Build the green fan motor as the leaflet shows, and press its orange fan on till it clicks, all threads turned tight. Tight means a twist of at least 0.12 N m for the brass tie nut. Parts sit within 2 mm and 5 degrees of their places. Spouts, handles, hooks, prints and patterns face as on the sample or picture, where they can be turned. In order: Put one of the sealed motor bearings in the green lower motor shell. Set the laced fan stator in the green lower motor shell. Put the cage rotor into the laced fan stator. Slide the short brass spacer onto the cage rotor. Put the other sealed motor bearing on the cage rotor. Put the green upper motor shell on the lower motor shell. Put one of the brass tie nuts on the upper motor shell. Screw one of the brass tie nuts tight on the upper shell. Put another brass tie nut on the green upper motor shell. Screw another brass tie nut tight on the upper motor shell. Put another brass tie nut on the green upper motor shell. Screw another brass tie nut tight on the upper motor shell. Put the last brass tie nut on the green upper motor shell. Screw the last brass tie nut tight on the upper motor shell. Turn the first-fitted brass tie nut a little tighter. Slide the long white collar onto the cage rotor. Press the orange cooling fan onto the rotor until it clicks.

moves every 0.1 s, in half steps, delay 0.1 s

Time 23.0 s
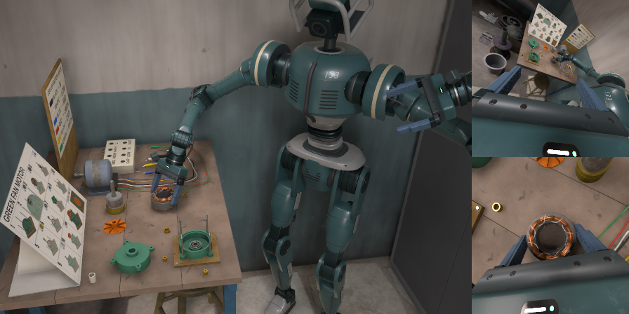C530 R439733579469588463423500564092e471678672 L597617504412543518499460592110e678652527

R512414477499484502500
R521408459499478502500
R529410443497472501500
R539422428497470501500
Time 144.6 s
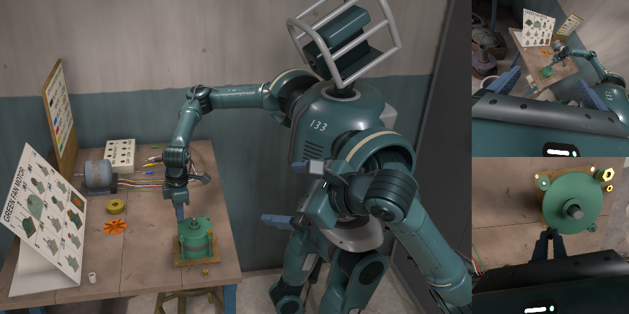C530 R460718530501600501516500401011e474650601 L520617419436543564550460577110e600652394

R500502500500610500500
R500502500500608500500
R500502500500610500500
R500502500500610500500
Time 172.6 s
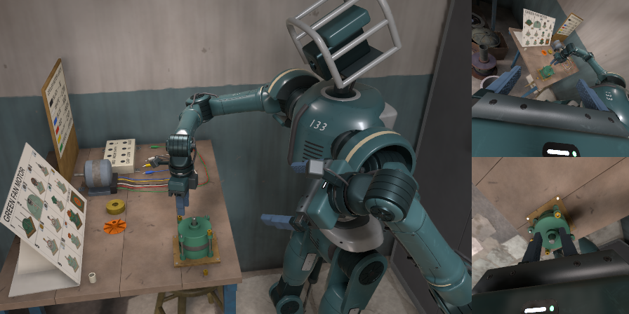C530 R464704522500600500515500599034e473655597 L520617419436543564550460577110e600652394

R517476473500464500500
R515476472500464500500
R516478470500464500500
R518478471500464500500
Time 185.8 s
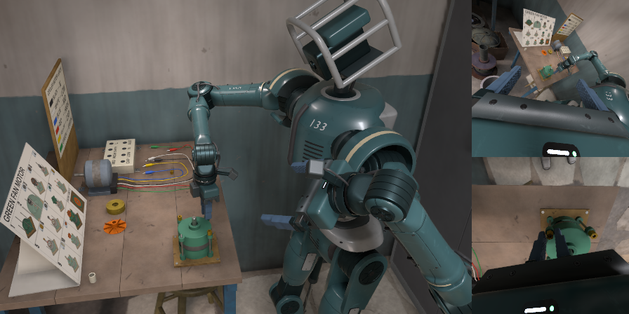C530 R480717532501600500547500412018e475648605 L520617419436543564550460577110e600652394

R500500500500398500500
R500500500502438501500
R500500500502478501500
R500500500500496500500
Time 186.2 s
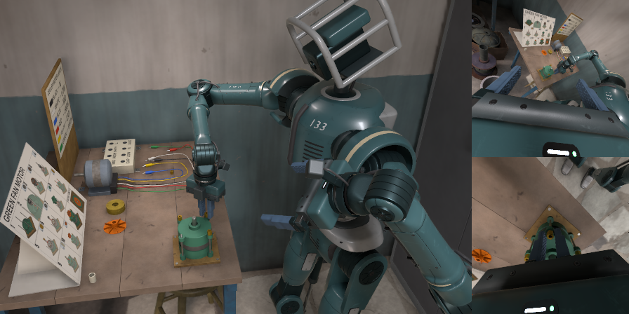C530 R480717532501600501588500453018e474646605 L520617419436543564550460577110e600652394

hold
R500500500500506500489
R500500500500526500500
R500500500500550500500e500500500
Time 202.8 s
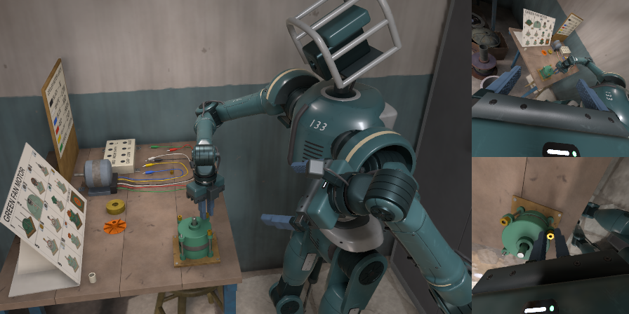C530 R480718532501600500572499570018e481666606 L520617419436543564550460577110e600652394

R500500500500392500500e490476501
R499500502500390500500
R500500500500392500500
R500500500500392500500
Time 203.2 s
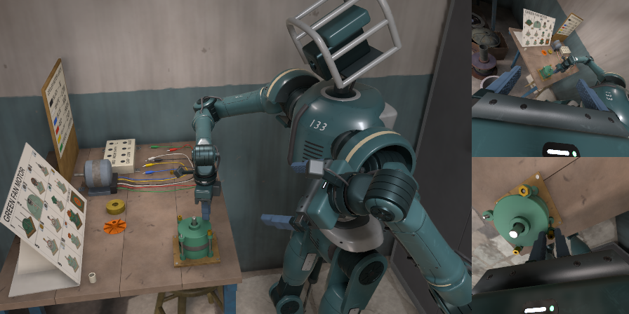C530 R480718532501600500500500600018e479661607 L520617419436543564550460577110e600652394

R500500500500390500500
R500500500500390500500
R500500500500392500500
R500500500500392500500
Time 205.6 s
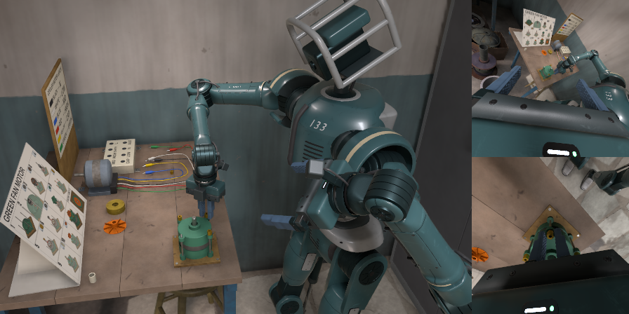C530 R480718532501600500589499455018e474646605 L520617419436543564550460577110e600652394

R500500500500580500500
R500500500500598500500e502506501
R500500500500608500500
R500500500500610500500
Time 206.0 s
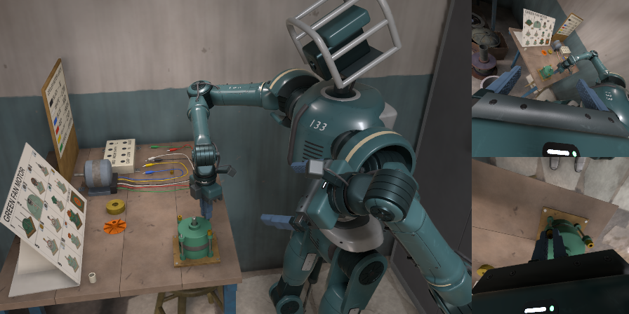C530 R480718532501600500551500414011e475647605 L519617419436543564550460577110e599652394

R501500498500608500504
R501500498499608502500
R501500498499610502500
R501500498498610499500e503510502
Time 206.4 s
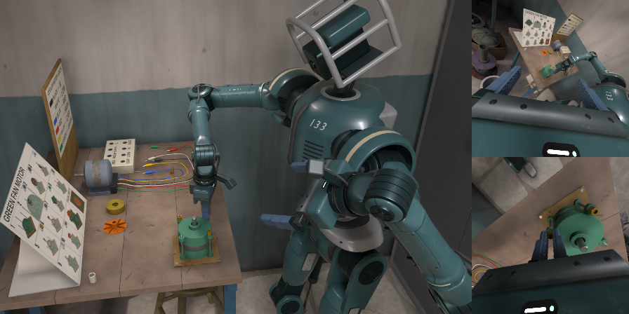C530 R480718532501600501471501404011e475650605 L519617419436543564550460577110e599652394

R501500498498610499500
R501500498497604501500
R499500497499578502500
R499500497499550502500
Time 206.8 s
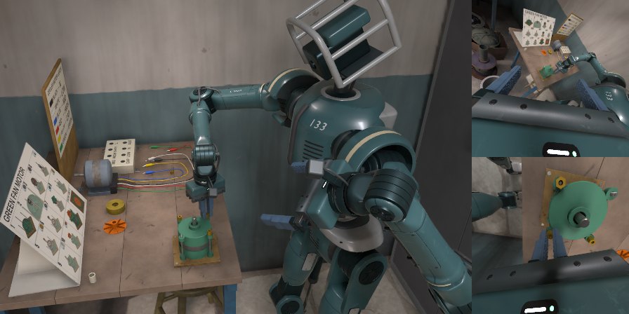C530 R480718533501600501410501457011e476653606 L519617419436543564550460577110e599652394

R499500497497540501500
R499500497497536501500
R499500497499536502500
R499500497500540500500
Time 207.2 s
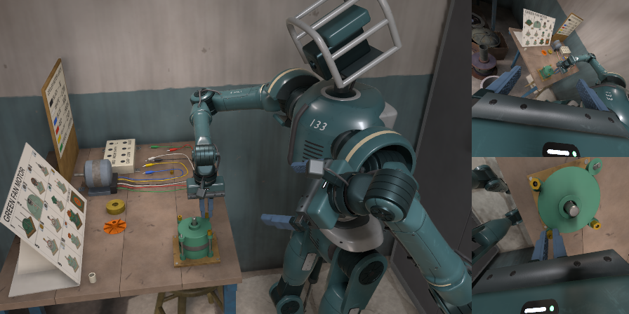C530 R480718533501600501401501490011e477655606 L520617419436543564550460577110e599652394

R499500497500566500500
R499500497499594502500e502508501
R499500497499606502500
R499500497499610502500
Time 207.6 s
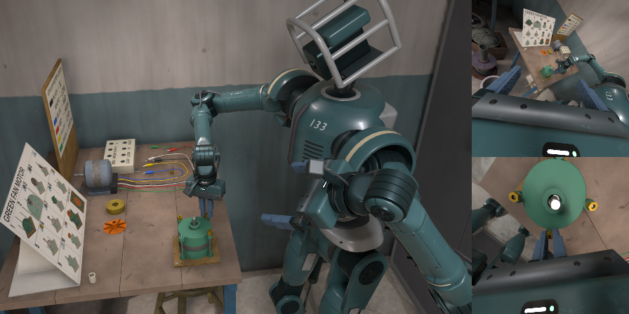C530 R480718533501600501408501539011e477657606 L520617419436543564550460577110e600652394

R499500497499610502500
R499500497499610502500
R498500499499608502500
R498500499499608502500e506512499
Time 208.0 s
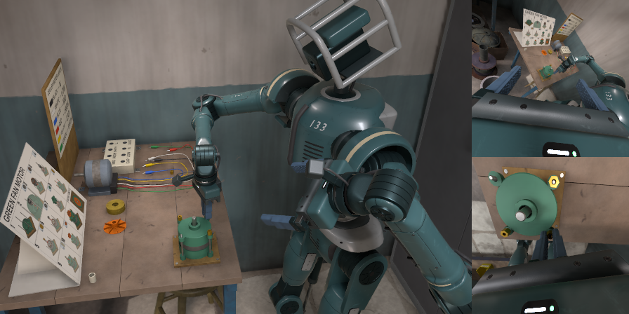C530 R480718532501600501468500595011e479661607 L520617419436543564550460577110e600652394

R498500499500610500500
R498500499500610500500
R498500499500610500500
R498500499500602500500
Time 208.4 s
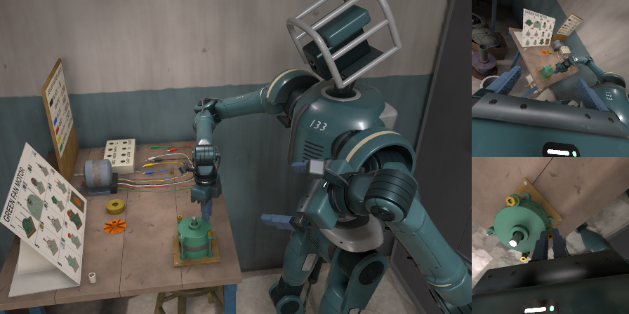C530 R480718532501600500548499588011e480664607 L520617419436543564550460577110e600652394

R497500501500564500500
hold
R499500502500504500500
hold
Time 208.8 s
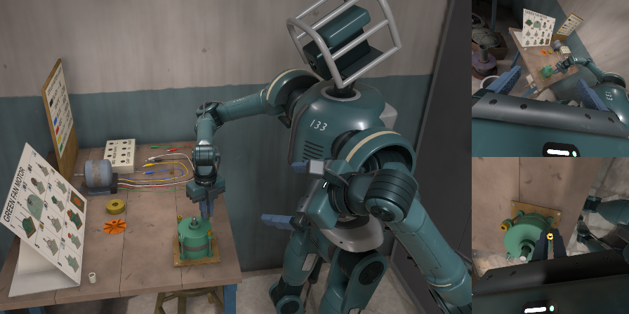C530 R480718532501600500584499555011e481667607 L520617419436543564550460577110e600652394

R499500502500496500510
R499500502500476500507
R500500500500450500500
R501500498502422501500e491482499
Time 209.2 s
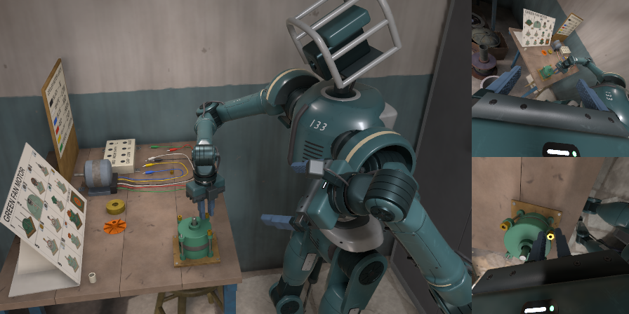C530 R480718532501600500580499560021e481667607 L520617419436543564550460577110e600652394

R501500498500402500500
R500500500500394500500
R500500500500400500500
R500500500500438500500
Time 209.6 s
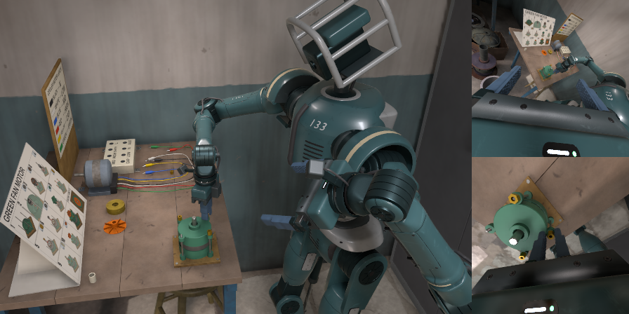C530 R480718532501600500523500597018e480663607 L520617419436543564550460577110e599652394

R500500500500478500500
hold
hold
R500500500500502500489
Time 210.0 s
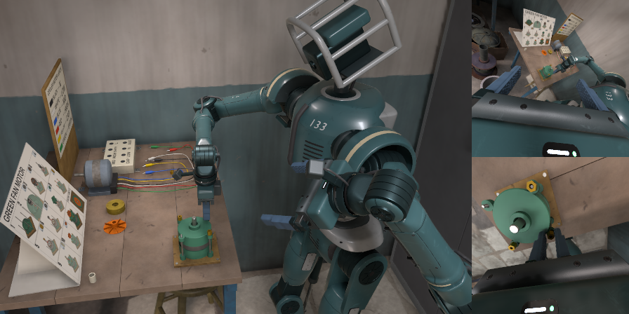C530 R480718532501600500495500600018e479662607 L520617419436543564550460577110e599652394

hold
R500500500500500500500
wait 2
R500500500500500500504
R500500500500504500500
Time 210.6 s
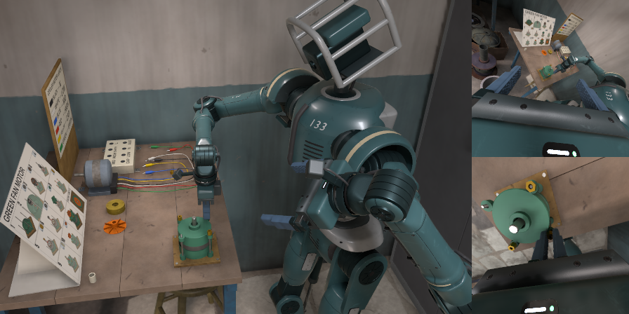C530 R480718532501600500495500600011e479662607 L520617419436543564550460577110e599652394

R500500500500524500500
R500500500500548500500
R500500500500558500500
R500500500500556500500e501504498
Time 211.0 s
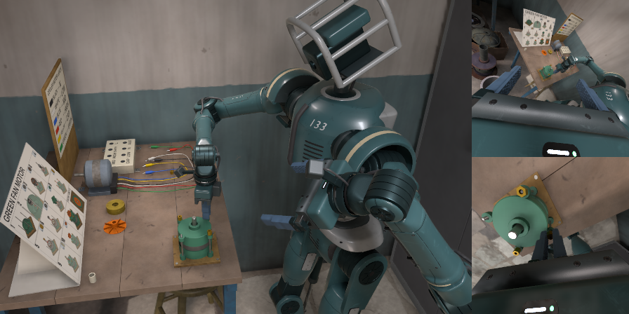C530 R480718532501600500519499598011e480663607 L520617419436543564550460577110e599652394

R500500500500536500500
hold
hold
R500500500500526500500
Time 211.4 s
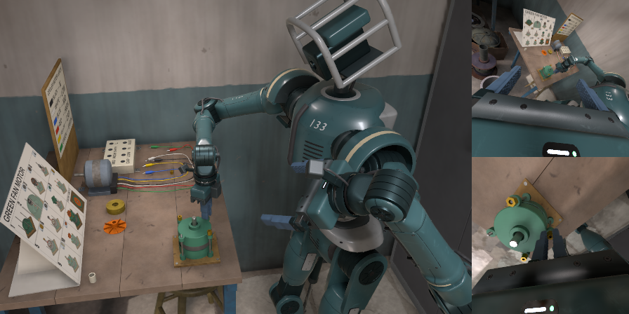C530 R480718532501600500539499592011e480663607 L520617419436543564550460577110e600652394

R500500500500548500500
R500500500500546500500
R500500500500534500500
R500500500500520500500
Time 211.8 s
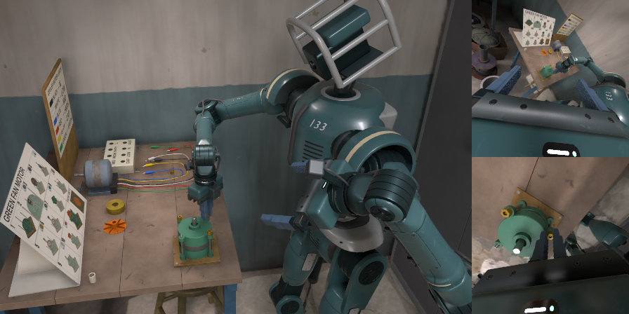C530 R480718532501600500563499577011e481665607 L520617419436543564550460577110e600652394

hold
hold
R500500500500522500500
R500500500500538500500
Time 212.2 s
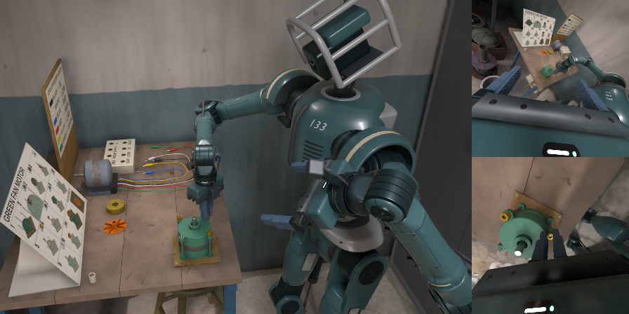C530 R480718532501600500569499573011e481665607 L520617419436543564550460577110e600652394

R500500500500528500500
R501500498500512500500
hold
hold
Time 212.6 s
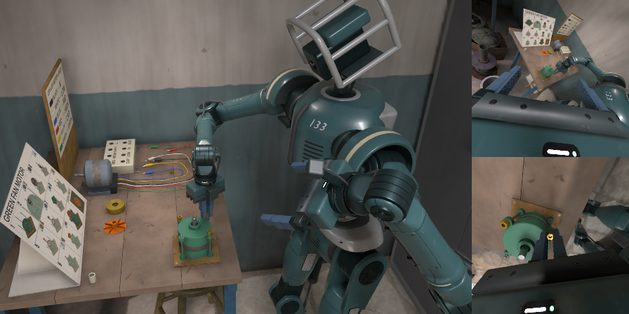C530 R480718532501600500580499560011e481666607 L519617419436543564550460577110e599652394

R500500500500502500510
R500500500500502500508
hold
hold
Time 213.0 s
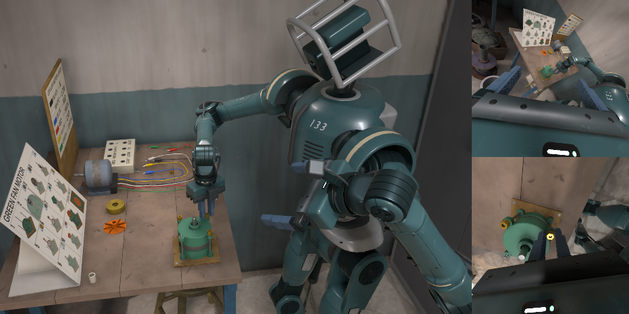C530 R480718532501600500580499560019e481666607 L520617419436543564550460577110e600652394

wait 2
R499476502500498500500
R496452510500496500500
R486446534500484500500
R475456562500472500515
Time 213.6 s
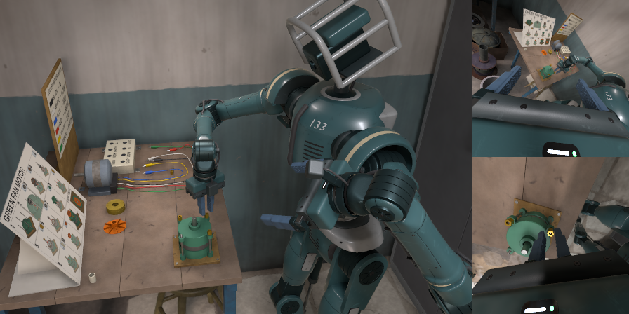C530 R480713533500600500579499561019e481664607 L520617419436543564550460577110e599652394

R466478583500466500500
R463500592500464500500
R463514595500464500500
R462522594500464500500
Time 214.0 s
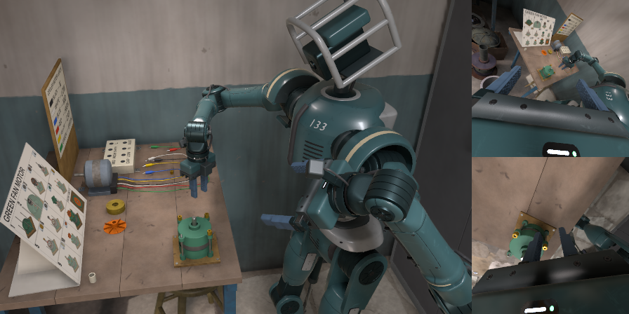C530 R473707550501600500563500578034e487656623 L520617419436543564550460577110e599652394

R462524594502462501500
R462524594502462501500
R463524592500464500500
R463524592500464500500
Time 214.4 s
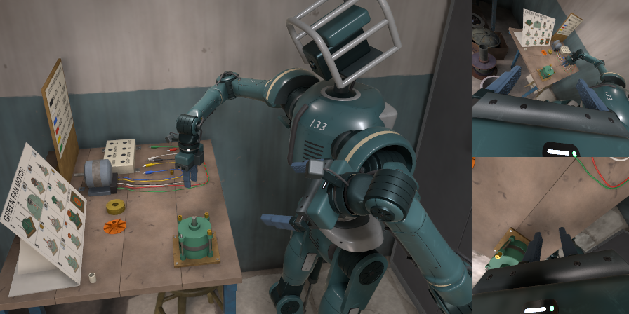C530 R465712571500600500538500592034e499650637 L520617419436543564550460577110e599652394

R463524592502464501500
R463524592502462501500
R462524594500462500500
R462524594500464500500
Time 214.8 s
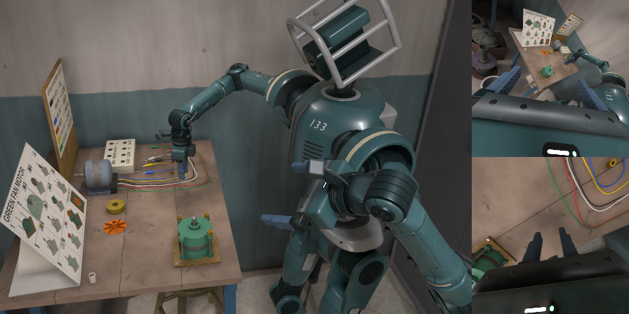C530 R457718592500600500512500599034e507645643 L520617419436543564550460577110e599652394

R463524592500464500500
R463524592500462500500
R464528591502462501500
R466534587502464501500
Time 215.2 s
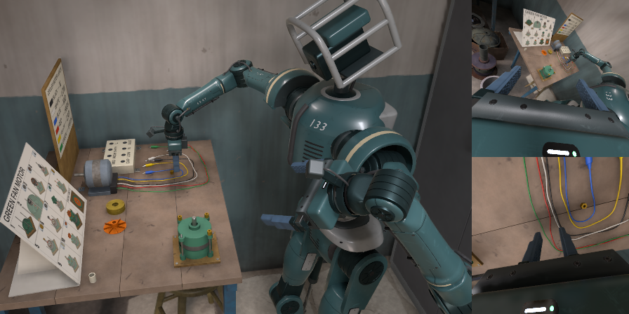C530 R448723613501600500484501599034e510643645 L520617419436543564550460577110e599652394

R471538572500468500500
R477538554500474500500
R486536534502480501500e485510490
R493530515502486501500
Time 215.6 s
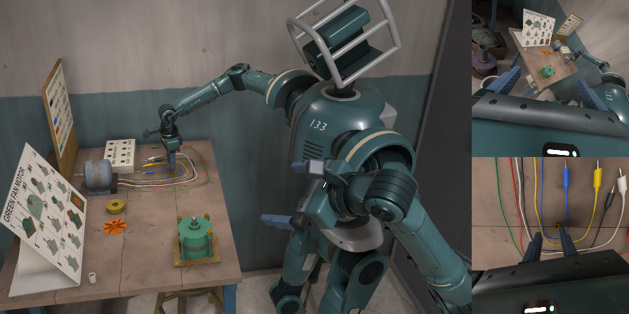C530 R442731629501600500461500592034e508646644 L520617419436543564550460577110e599652394

R497516505
R501506503500498500500
hold
hold
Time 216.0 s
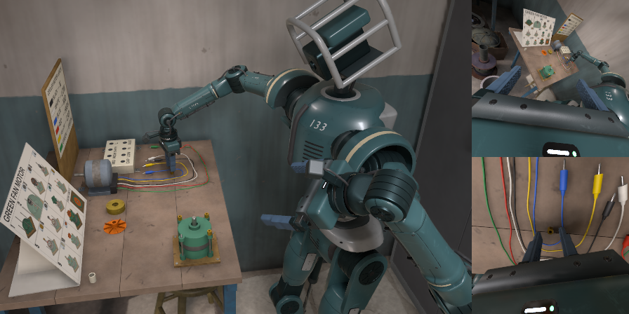C530 R441735631501600500455500589034e507647643 L520617419436543564550460577110e600652394

R501508498
R503518499
R503522499502502501500
R500520500502502501487
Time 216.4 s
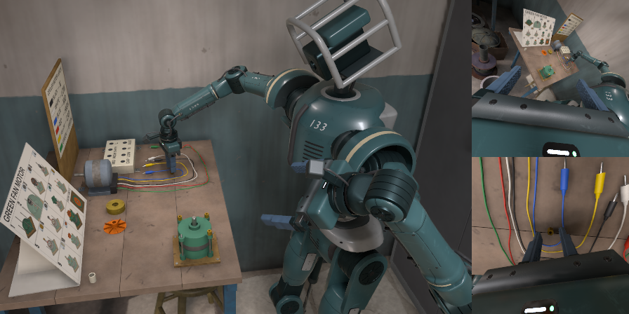C530 R441737631501600500455500589034e506648642 L520617419436543564550460577110e600652394

R500514500
R500510500
hold
hold
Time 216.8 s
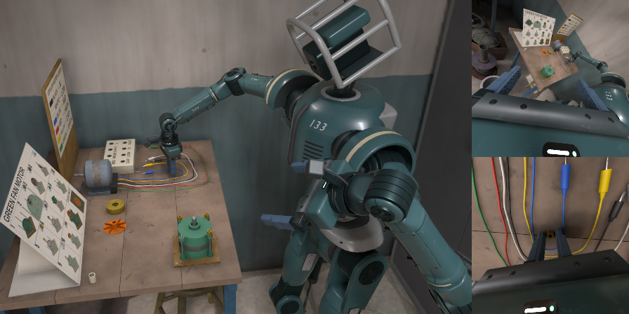C530 R441741632500600501456499590021e506649642 L520617419436543564550460577110e600652394

R500500500500500500479
hold
hold
hold
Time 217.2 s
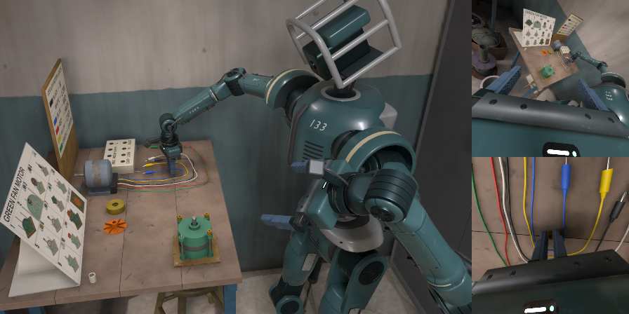C530 R441741631500600501456499590011e506649642 L520617419436543564550460577110e600652394

hold
hold
R500484496500498500500
R503466488500494500500
R506452468500484500500
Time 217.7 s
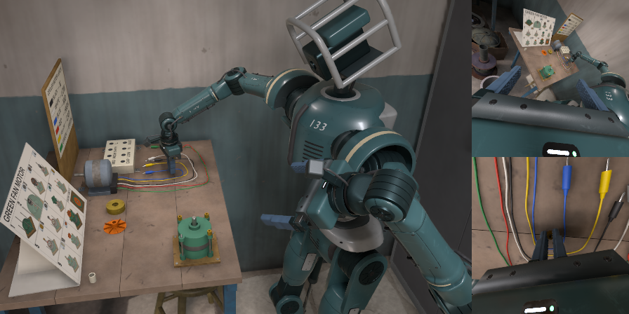C530 R441738631500600501455499589011e506649642 L519617419436543564550460577110e600652394

R508446446500474500500
R512446425500466500500
R515450413500464500500
R518454407500464500500
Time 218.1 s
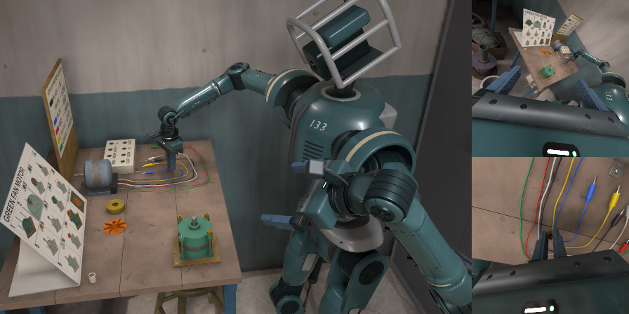C530 R444727617500600501437499577011e508645644 L520617419436543564550460577110e600652394

R518456405498462499500
R516456404499462497500
R516456404501462498500
R518456405500462500500
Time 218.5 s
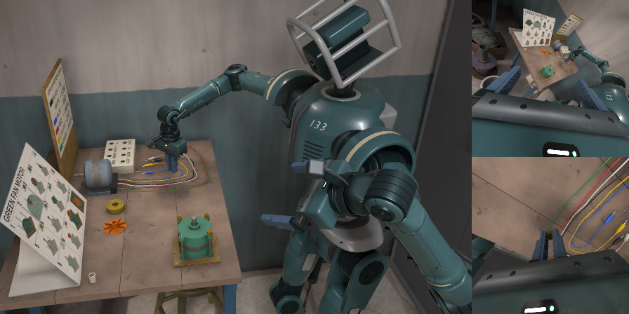C530 R447717596500600501417500556011e505645642 L520617419436543564550460577110e600652394

R518456405500464500500
R518456405498464499500e458504466
R518458405498462499500e453504458
R518458405500462500500
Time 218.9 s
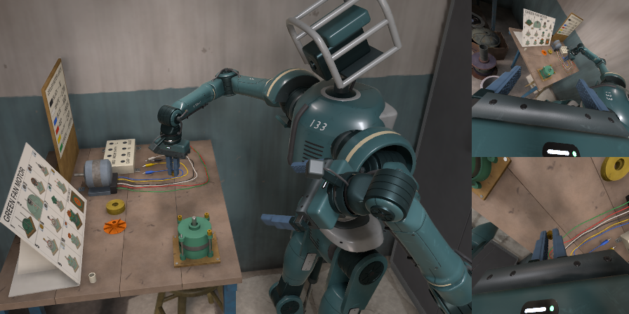C530 R451707575500600500405500530011e497647635 L520617419436543564550460577110e600652394

R518456405500462500500
R516456404500462500500
R516458404501462498500
R516462404501464498500
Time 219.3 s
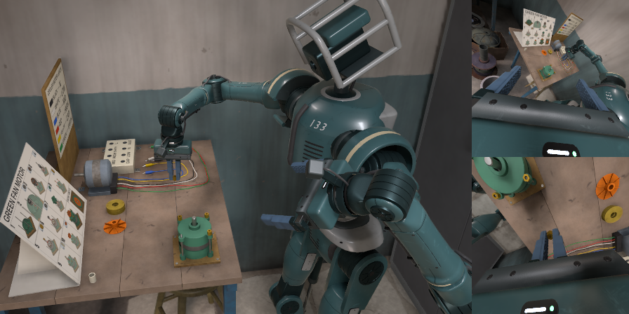C530 R455697553500600501400500501011e485649623 L520617419436543564550460577110e600652394

R518468400500464500500
R519478399500462500500
R519488399498462499500
R518508400498462499500
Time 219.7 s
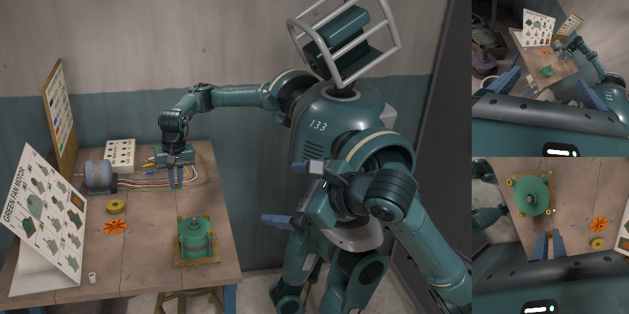C530 R459691531500600501404501472011e475649605 L520617419436543564550460577110e600652394

R517530406500462500500
R513556423499464502500
R509576444499464502500
R506578468498470499500
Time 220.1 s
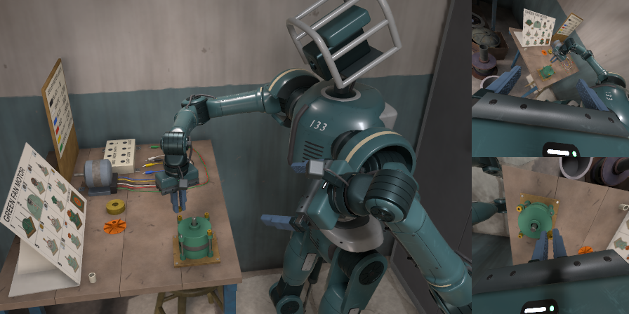C530 R462700512500600501416501446011e471652586 L520617419436543564550460577110e600652394

R502566485498476499500
R502548494499482502500
R501532498500488500500
R500514500
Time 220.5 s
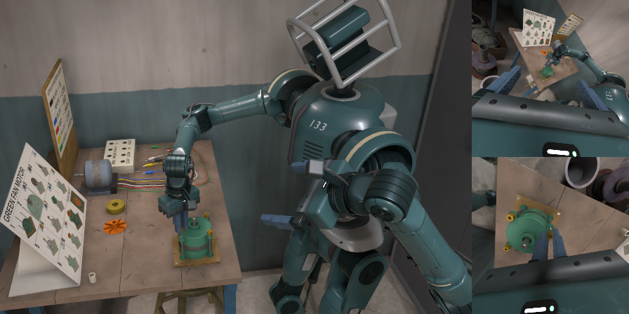C530 R463713509500600501427500432011e472658582 L520617419436543564550460577110e600652394

R500504500
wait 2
R499502502
R498506503
R499508502
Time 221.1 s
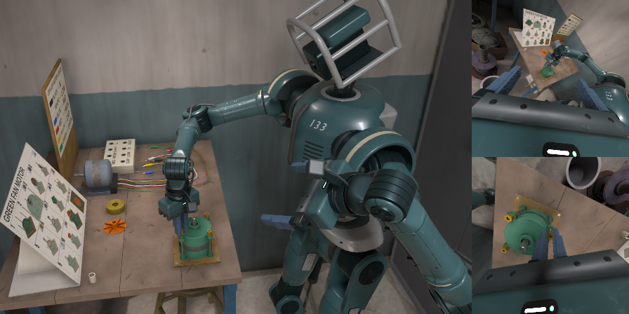C530 R463715509500600501427501431011e472659582 L520617419436543564550460577110e600652394

R500510500
R500510500
R500510500499500502500
R500508500
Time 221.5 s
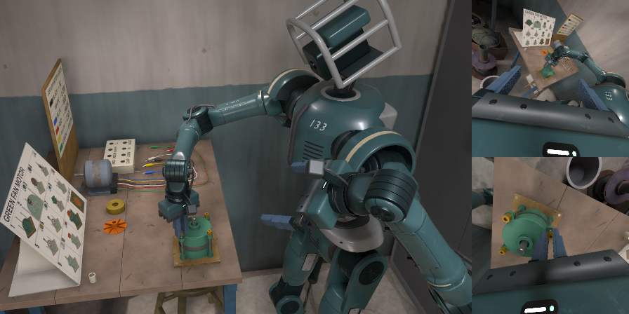C530 R462717509501600501427501431011e472660582 L520617419436543564550460577110e600652394

hold
hold
R500500500500500500500
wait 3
R500500500500504500504
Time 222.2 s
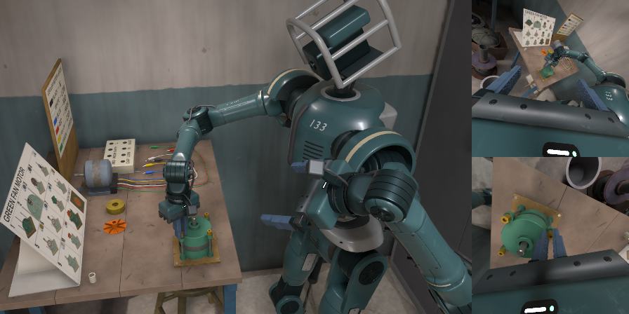C530 R462717509500600500427500431011e472660583 L520617419436543564550460577110e599652394

R500502500500524500500
R499502502500550500500
R499504502500578500500
R499504502500598500500
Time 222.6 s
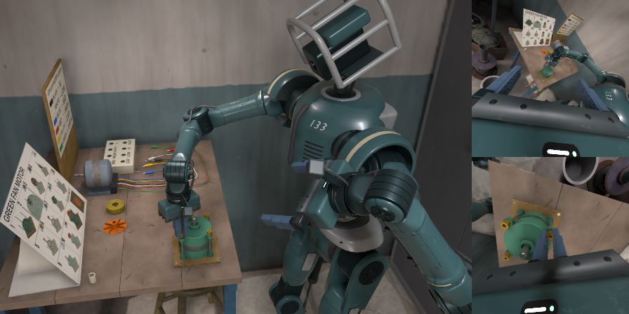C530 R462717509500600500416500447011e473661583 L520617419436543564550460577110e600652394

R499504502497606501500
R499504502497608501500
R501504503500610500500
R501504503500610500500
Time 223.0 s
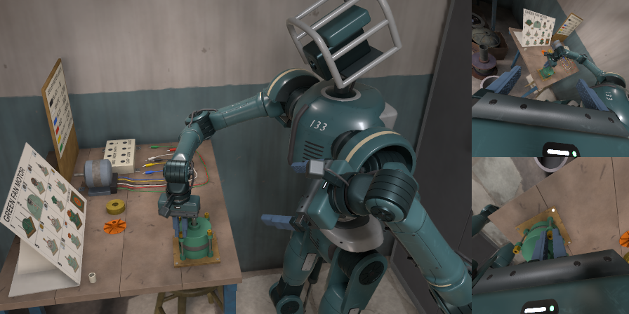C530 R462717509500600500402500521011e474665583 L520617419436543564550460577110e600652394

R501504503500608500500
R501504503501608498500
R501504503499608497500
R501504503498608499500
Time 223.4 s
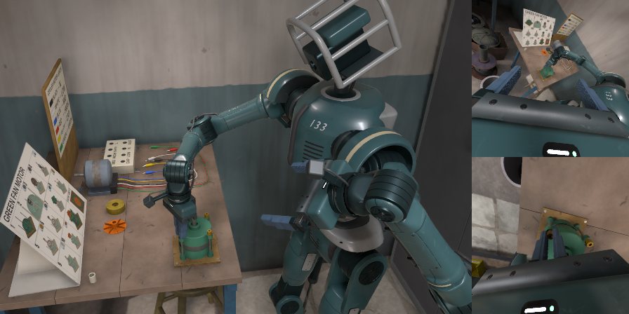C530 R462717509500600500450500587011e476669582 L520617419436543564550460577110e599652394

R501504503500608500500
R501504503501610498500e515530491
R501504503501610498500e510520495
R501504503500608500500e506508499
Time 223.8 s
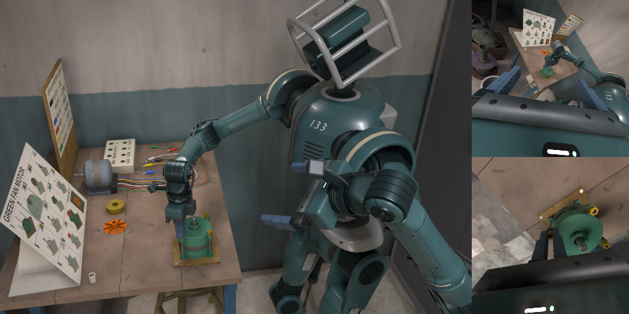C530 R462717509500600500530500595011e479674581 L520617419436543564550460577110e600652394

R501504503498608499500
R501504503498602499500
R501504503501564498500
hold
